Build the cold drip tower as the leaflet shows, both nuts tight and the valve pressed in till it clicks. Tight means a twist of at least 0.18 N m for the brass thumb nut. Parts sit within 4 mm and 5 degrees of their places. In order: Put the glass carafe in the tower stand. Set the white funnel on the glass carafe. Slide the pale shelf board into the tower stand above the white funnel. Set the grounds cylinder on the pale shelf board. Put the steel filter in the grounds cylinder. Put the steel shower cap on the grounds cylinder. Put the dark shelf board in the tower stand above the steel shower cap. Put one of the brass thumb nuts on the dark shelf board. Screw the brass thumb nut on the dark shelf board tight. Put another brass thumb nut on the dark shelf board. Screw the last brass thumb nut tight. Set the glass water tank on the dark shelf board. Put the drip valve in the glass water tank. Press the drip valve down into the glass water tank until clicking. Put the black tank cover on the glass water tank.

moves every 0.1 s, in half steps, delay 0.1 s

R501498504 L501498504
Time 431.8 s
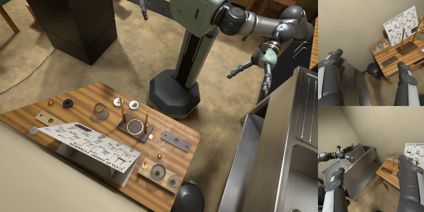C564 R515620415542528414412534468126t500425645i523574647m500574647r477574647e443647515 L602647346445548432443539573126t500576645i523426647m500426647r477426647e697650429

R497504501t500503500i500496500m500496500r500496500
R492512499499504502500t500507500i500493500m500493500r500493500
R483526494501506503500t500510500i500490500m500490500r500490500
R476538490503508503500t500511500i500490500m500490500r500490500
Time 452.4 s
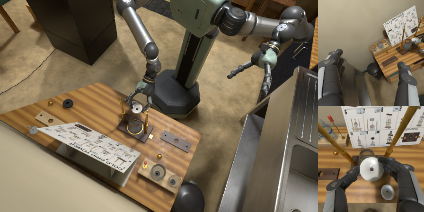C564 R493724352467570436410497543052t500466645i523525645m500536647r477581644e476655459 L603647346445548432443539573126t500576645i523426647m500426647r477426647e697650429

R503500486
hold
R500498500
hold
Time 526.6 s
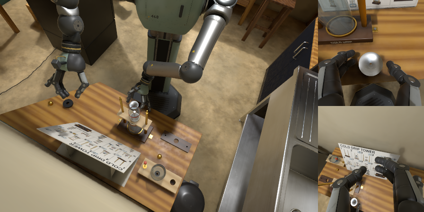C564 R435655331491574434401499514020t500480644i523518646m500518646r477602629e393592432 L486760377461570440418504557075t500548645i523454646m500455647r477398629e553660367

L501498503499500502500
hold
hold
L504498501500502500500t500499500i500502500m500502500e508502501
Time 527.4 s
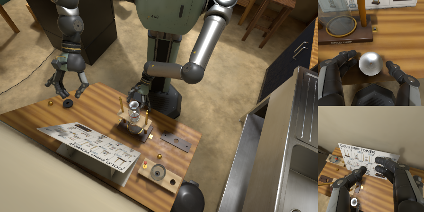C564 R435655331491574434401499514020t500480644i523518646m500518646r477602629e393593432 L487759377461569440419504558068t500545645i523459646m500459647r477398629e554661367

L502498501501498503500t500495500i500505500m500505500
Lt500499500i500504500m500501500
Lt500497499i500503500m500503499r500501501
Lt500492498i500505499m500507499r500504504
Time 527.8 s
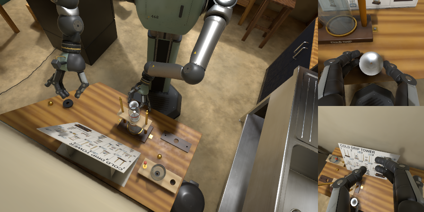C564 R435655331491574434401500514020t500480644i523518646m500518646r477602629e393593432 L487759377460569440418503557055t500538645i523467646m500465647r477398629e555662367

Lt500488498i500506499m500509499r500506505
Lt500490498r500506505
L501488503t500489498i500506499m500512498r500506505
L502474501m500514497r500506505
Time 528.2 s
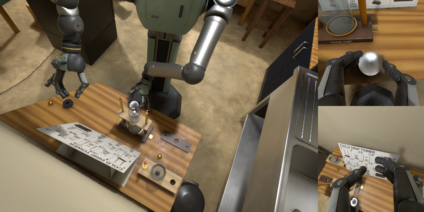C564 R435655331491574434401500514020t500480644i523518646m500518646r477602629e393593432 L487759377460569440418503557053t500535645i523473646m500464647r477404634e555661366

L503456499500504500500r500507505e527492488
L506442496498508499500i500502500m500515498e532480479
L510422489498516499500e523434465
L512410483499526502500t500490498r500504502e513376456
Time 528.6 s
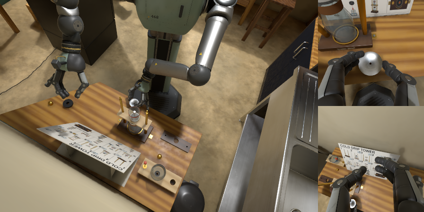C564 R435655331491574434401500514020t500480644i523518646m500518646r477602629e393593432 L487749376458569441421504561052t500534644i523476645m500465647r477411640e560660364

L514402477500532500500r500504503e521342457
L517398476500534500500r500505503e532330469
L519392475500526500500t500491499i500499500m500513498e541344487
L519394477502514501500m500512498r500499499e550382496
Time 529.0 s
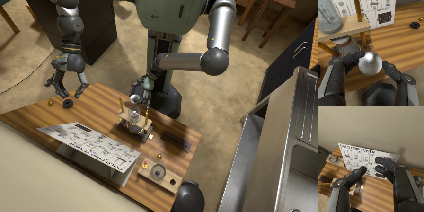C564 R435655330491574434401500514020t500480644i523518646m500518646r477602629e393593432 L490728371446569452437504577052t500534644i523477645m500465647r477415643e566630356

L515396475502494501500t500492499r500500499e528414505
L514402473500478500500m500513498r500501500e493430514
L511414468500470500500r500503502
L507428462500464500500i500499500r500505502
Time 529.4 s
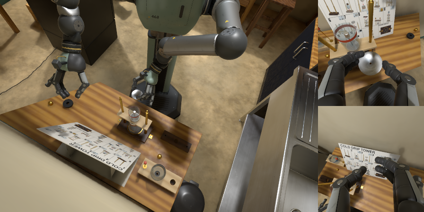C564 R435655331491574434401499513020t500480644i523518646m500518646r477602629e393593433 L494706365449570450432503573052t500534645i523476645m500464647r477417643e571608357

L506446451497466501500r500504502
L506464445497472501500r500502501
L506478447500480500500m500514497r500502501
L503490454500488500500t500491499i500501500
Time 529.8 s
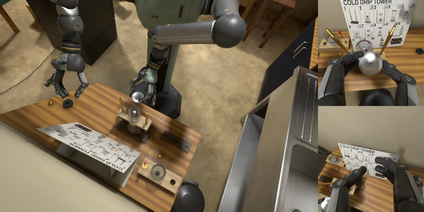C564 R435655331491574434401500514020t500480644i523518646m500518646r477602629e393593433 L495696354461569439417503556052t500534645i523475645m500464647r477420644e567599360

L500498468m500515497r500501500
L501500484t500490498r500501500
L502500494m500514497
Lt500491498m500512498
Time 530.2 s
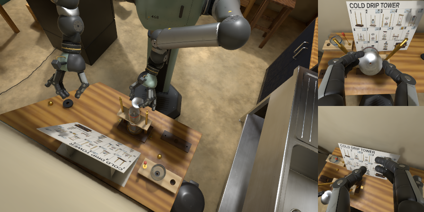C564 R435655330491574434401499514020t500480644i523518646m500518646r477602629e393593433 L495696347463569438416503553052t500535645i523476645m500465647r477422645e570599359

hold
hold
L498498493t500493499i500499500
L493498483
L488500475
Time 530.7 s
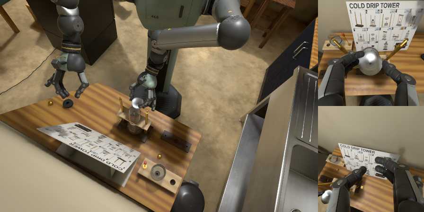C564 R435655331491574434401499514020t500480644i523518646m500518646r477602629e393593433 L494696347463569438416503554052t500534645i523476645m500464647r477422645e570600359

L485504471t500492499m500514498
L490508475
L494512485t500491498i500501500m500514497
L498516493
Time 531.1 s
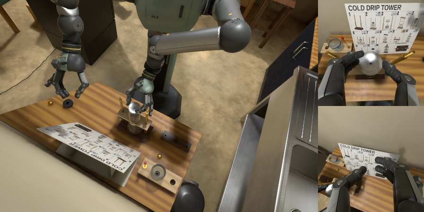C564 R435655331491574434401499514020t500480644i523518646m500518646r477602629e393593433 L491697341463570438416503554052t500535645i523475645m500465647r477422645e572602358

L502516501
L503512503
L501508503
Lt500492499m500513498
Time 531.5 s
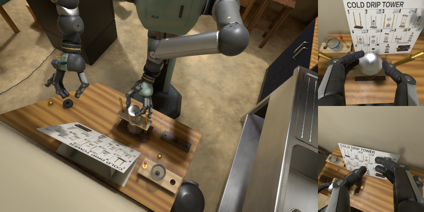C564 R435655331491574434401499514020t500480644i523518646m500518646r477602629e393593433 L491701340463569438416503554052t500534645i523476645m500465647r477422645e571605357

hold
hold
L503502503500500500500t500496499m500507499
Lt500499500m500501500
Lt500501500i500499500m500499500
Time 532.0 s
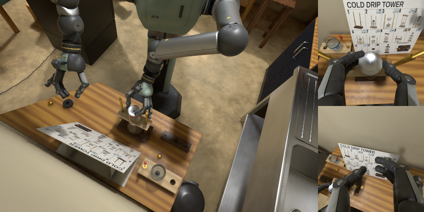C564 R435655331491574434401500514020t500480644i523518646m500518646r477602629e393593433 L490701340463569438416503553053t500535645i523476645m500464647r477422645e571605357

hold
L502498501t500501500i500498500m500499500
L502494501t500501500i500498500m500499500
Lt500505500i500494500m500495500r500498499
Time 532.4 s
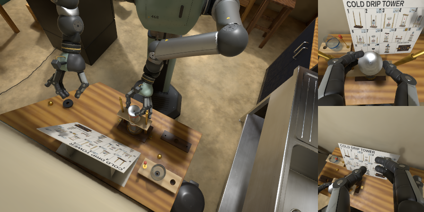C564 R435655331491574434401500514020t500480644i523518646m500518646r477602629e393593433 L490701340463569438416503554056t500536645i523475645m500462647r477422645e571605357

Lt500509500i500486501m500492500r500488493
Li500485501r500486492
Lt500505500m500497500r500486492
Lr500486490
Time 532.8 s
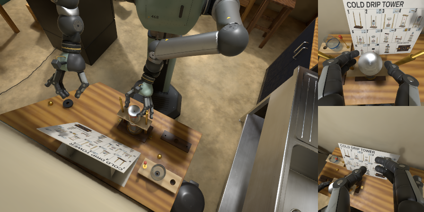C564 R435655331491574434401499514020t500480644i523518646m500518646r477602629e393593433 L490701340463569438416503554069t500542645i523464646m500456647r477414640e571605357

L504498506i500497500m500502500r500489492
L507498515
L514498526r500496497
L525500538505498498500r500498498
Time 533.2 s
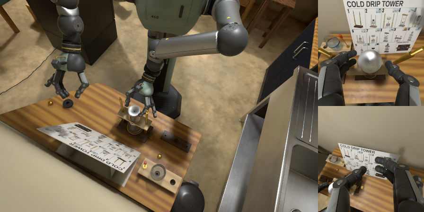C564 R435655331491574434401499514020t500480644i523518646m500518646r477602629e393593433 L491701341463569438416503553070t500544645i523458646m500457647r477399631e571605357

L536504544512498496500e506488502
L551516537518498491500
L566528518524498487500
L581544498528498486500
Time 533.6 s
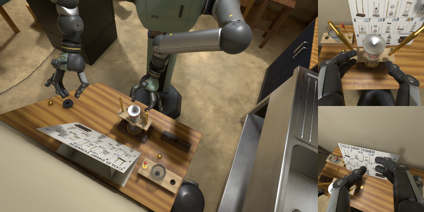C564 R435655331491574434401500514020t500480644i523518646m500518646r477602629e393593433 L500704349468577445415502553069t500544645i523458646m500457647r477398629e573603358

L588552479531496485500
L587556462531496485500
L580556452531496485500
L577554448529496485500
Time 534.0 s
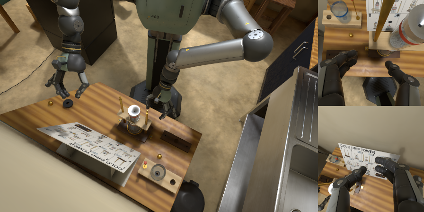C564 R435655330491574434401499513020t500480644i523518646m500518646r477602629e393593433 L519715343478590463414500550069t500544645i523458646m500457647r477398629e592608356

L576556446529498485500
L573556441529498485500
L567552441526496486500
L557544446524496487500e496540494
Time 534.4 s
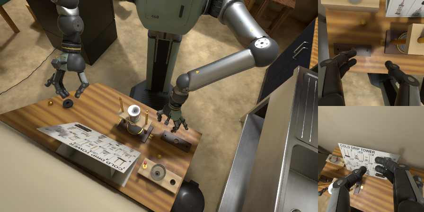C564 R435655331491574434401499514020t500480644i523518646m500518646r477602629e393593433 L534728331490598483413500549069t500544645i523458646m500457647r477398629e602614356

L549540456521496488500e487542494
L540530465516498491500
L528522474511498493500
L519514483506498496500
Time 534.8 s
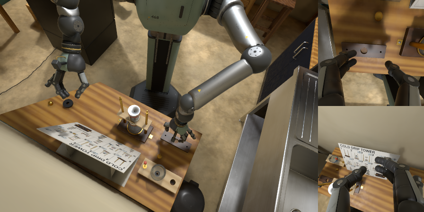C564 R435655330491574434401499514020t500480644i523518646m500518646r477602629e393593433 L544736321498600498412499547069t500544645i523458646m500457647r477398629e600621354

L511506491
L507502498501500498500
hold
L502500501
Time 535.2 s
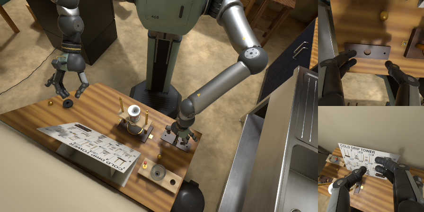C564 R435655331491574434401499514020t500480644i523518646m500518646r477602629e393593433 L546738320500600500411500546069t500544645i523458646m500457647r477398629e598623354

hold
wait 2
Lt500503501i500497501m500498500r500502502
L501498503t500512503i500488503m500489502r500509508
Lt500522502i500480502m500480502r500519514
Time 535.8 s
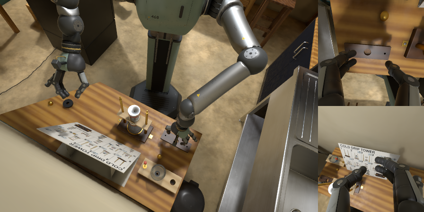C564 R435655331491574434401499514020t500480644i523518646m500518646r477602629e393593433 L546738319500600500411500546072t500545645i523456647m500456647r477399630e597623354

Lt500526500i500479500m500478500r500525515
Lt500522497i500480498m500480498r500521511
Lt500514497i500486498m500487498
hold
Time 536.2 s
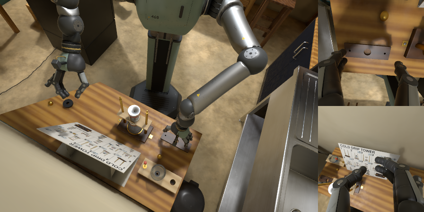C564 R435655331491574434401499514020t500480644i523518646m500518646r477602629e393593433 L546738319500600500411500546123t500571646i523431648m500431648r477423645e597623354

Lt500503499
Lt500500499i500501500r500501500
L506502500t500496500i500505500m500504500r500505500
L513508498t500492500i500508500m500508500r500508500
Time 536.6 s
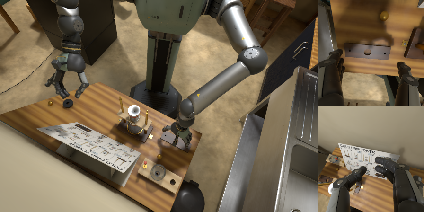C564 R435655331491574434401499514020t500480644i523518646m500518646r477602629e393593433 L546738319500600500411500546126t500574645i523427647m500426647r477426647e597623354

L525518494t500490500i500509500m500510500r500510500
L536524489500502500500t500489500i500510500m500510500r500510500
L543530485t500491500i500510500m500510500r500510500
L548534483t500493500i500511500m500510500r500511500
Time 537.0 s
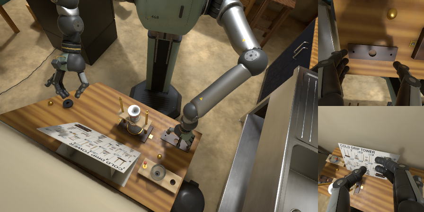C564 R435655331491574434401499514020t500480644i523518646m500518646r477602629e393593433 L552743317500600500412500547107t500563645i523439647m500439647r477439647e599625354

L543532485t500494500i500504500m500503500r500505500
L534524488t500494500i500504500m500503500r500505500
L525516494t500502500i500500499m500500499r500501500
L516510497t500500501i500503500m500503500r500504500
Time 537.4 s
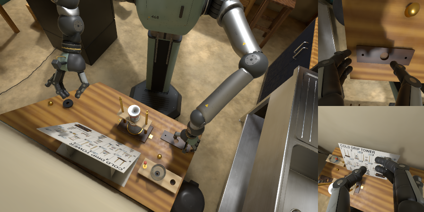C564 R435655331491574434401499514020t500480644i523518646m500518646r477602629e393593433 L560749314500600500412500547094t500556645i523446647m500445647r477447647e602629355

L509504499t500502500i500501500m500500499r500501500
Lt500496499i500502500m500502500
Lt500497499m500501500r500501500
Lt500499499i500500499r500499500
Lt500498500i500501500m500501500r500499500
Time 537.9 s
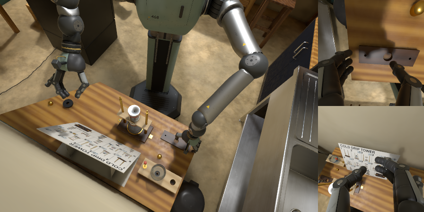C564 R435655331491574434401499514020t500480644i523518646m500518646r477602629e393593433 L561750313500600500412500547089t500555645i523449646m500448647r477448647e603630355

Lt500496500i500502500m500503500r500502500
Lt500498500i500500501m500501500r500500499
L500504500i500499500r500500499
L500512500i500499500r500499500
L502522501
L502530501
L500530500
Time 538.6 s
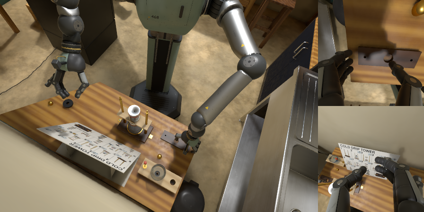C564 R435655331491574434401499514020t500480644i523518646m500518646r477602629e393593433 L561753313500600500412500547088t500554645i523448647m500448647r477448646e602632355

L500524500
L501518503
L504512501
hold
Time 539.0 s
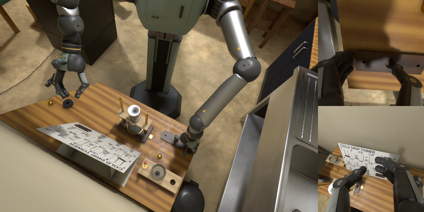C564 R435655331491574434401499514020t500480644i523518646m500518646r477602629e393593433 L561759313500600500412500547088t500554645i523448647m500448647r477448646e600637355

L501502503
hold
hold
Lt500499500i500501500m500501500r500501500
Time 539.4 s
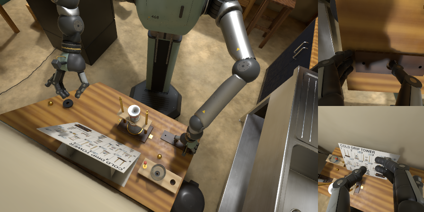C564 R435655331491574434401499514020t500480644i523518646m500518646r477602629e393593433 L561760313500600500412500547088t500554645i523448647m500448647r477448646e599638355

Lt500495500i500504500m500504500r500505500
Lt500492500i500507500m500508500r500508500
Lt500490500i500510500m500505500r500505500
Li500505500m500505500r500505500
Lt500499500i500505500m500505500r500505500
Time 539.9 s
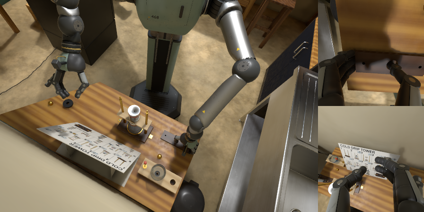C564 R435655331491574434401499514020t500480644i523518646m500518646r477602629e393593433 L561760313500600500412500547075t500547645i523455647m500454647r477454646e599638355

Lt500501500i500502500m500502500r500502500
Lt500492500i500507500m500506500r500506500
L501496503t500481498i500510499m500509499r500509499
L501488503t500479497i500511499m500510499r500510499
L501474503t500477497i500514499m500513499r500513499
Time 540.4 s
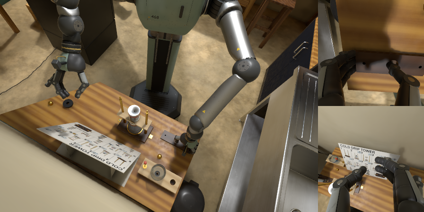C564 R435655331491574434401499514020t500480644i523518646m500518646r477602629e393593433 L561760313500600500412500547071t500546645i523457647m500457646r477457646e599637355

L497456508i500515499m500513499r500513499
L493442514t500478497i500514499
L485430531t500479497m500512499r500512499
L475422547t500480497
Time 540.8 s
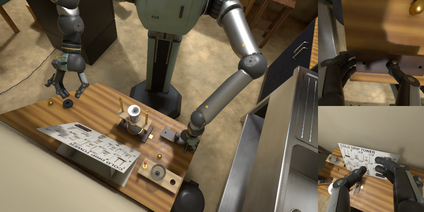C564 R435655331491574434401499514020t500480644i523518646m500518646r477602629e393593433 L560750315500600499412500547070t500546645i523458647m500458646r477458646e603631355

L466416556t500481498i500513499
L460418560i500512499m500511500r500511500
L456416561
L451416555
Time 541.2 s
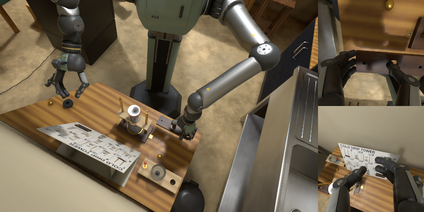C564 R435655331491574434401499514020t500480644i523518646m500518646r477602629e393593433 L552732327500600499412501547070t500546645i523458647m500458647r477458647e607620356

L447416549
L444414546502502501500e473448504
L442414539t500479498m500511499r500511499
L437414535
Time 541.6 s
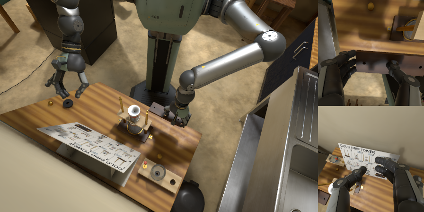C564 R435655331491574434401499514020t500480644i523518646m500518646r477602629e393593433 L541714337500600499412501548070t500546645i523458647m500458647r477458647e604609357

L435416530
L432416525
L432420519
L432424513e437448516
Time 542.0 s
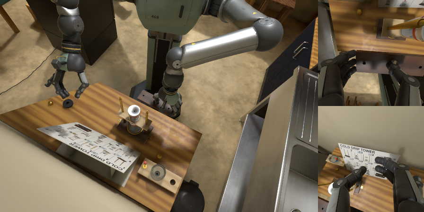C564 R435655331491574434401499514020t500480644i523518646m500518646r477602629e393593433 L526695343501600499412501548070t500546645i523458647m500458647r477458647e595599359

L438434508e440444521
L444442504e447458520
L455454501501500503500e457478513
L466464499e467486510
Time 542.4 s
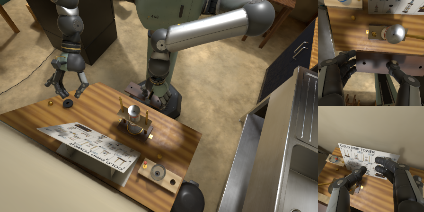C564 R435655331491574434401500514020t500480644i523518646m500518646r477602629e393593433 L512682344501600500412501548070t500546645i523458647m500458647r477458647e582588363

L477476498
L487486500
hold
L501496503
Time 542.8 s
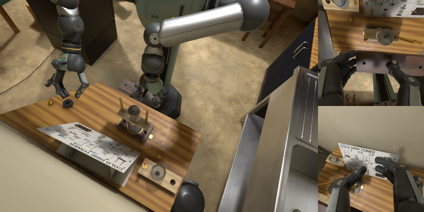C564 R435655331491574434401499514020t500480644i523518646m500518646r477602629e393593433 L507678344500600500412500548070t500546645i523458647m500458647r477458647e577585364

hold
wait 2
L500498494
L494498485
L489500477
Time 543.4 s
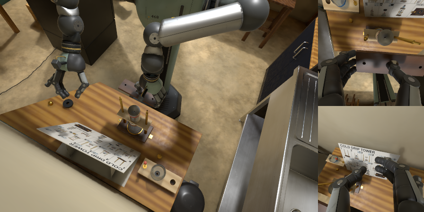C564 R435655331491574434401499514020t500480644i523518646m500518646r477602629e393593433 L507678343500600500412500548070t500546645i523458647m500458647r477458647e577585364

L487500470498500499500
L486498468499500497500
L486500472
L491500478
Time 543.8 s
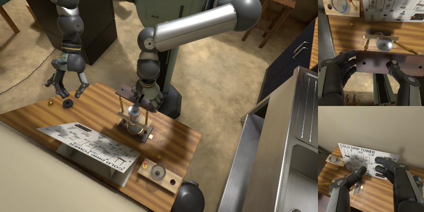C564 R435655331491574434401499514020t500480644i523518646m500518646r477602629e393593433 L504678337501600500412501548070t500546645i523458647m500458647r477458647e571586365

L495502484
L497502490
L499502496
hold
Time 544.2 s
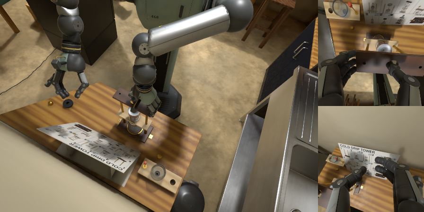C564 R435655331491574434401499514020t500480644i523518646m500518646r477602629e393593433 L501679332501600500412501548070t500546645i523458647m500458647r477458647e567588365

hold
hold
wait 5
L503502503500498500500
L503506503
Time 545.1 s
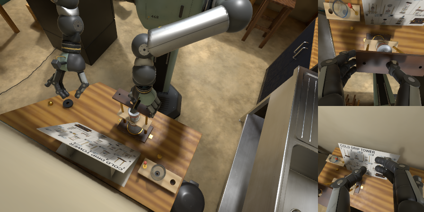C564 R435655331491574434401499514020t500480644i523518646m500518646r477602629e393593433 L501679332501600500412501548070t500546645i523458647m500458647r477458647e566588365

L503510503
L502510501
L502512501
L503516503
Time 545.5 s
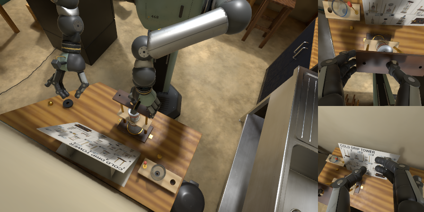C564 R435655331491574434401499514020t500480644i523518646m500518646r477602629e393593433 L501681332502600500412501547070t500546645i523458647m500458647r477458647e566589364

L503518503
L504518501
L503514503
L503508503
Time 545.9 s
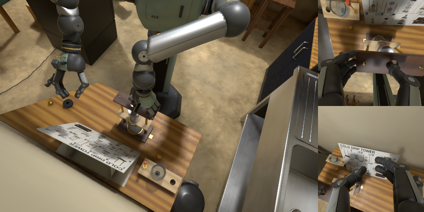C564 R435655331491574434401499514020t500480644i523518646m500518646r477602629e393593433 L501685332502600500412501547070t500546645i523458647m500458647r477458647e566591363

L502502501
L502502501
hold
hold
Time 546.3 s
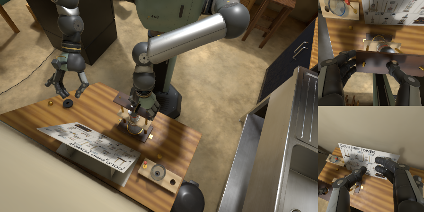C564 R435655331491574434401499514020t500480644i523518646m500518646r477602629e393593433 L501686332501600500412501547070t500546645i523458647m500458647r477458647e566592363

Lt500489500i500506500m500506500r500506500
L503502503500502500500t500499500i500500501m500500501r500500501
Lt500501500i500499500m500499500r500499500
hold
L503500503500498500500t500501500i500500499m500499500r500499500
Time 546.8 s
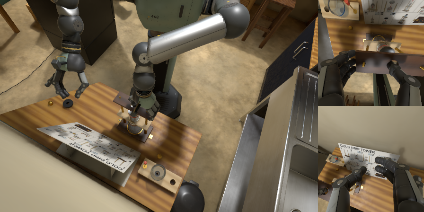C564 R435655331491574434401500514020t500480644i523518646m500518646r477602629e393593433 L501687332501600500412501548074t500548645i523456647m500456647r477456647e566592363

L503496503t500501500i500499500m500499500r500499500
Lt500505500i500495500m500495500r500494500
L503496503t500507500i500493500m500493500r500493500
Lt500505500
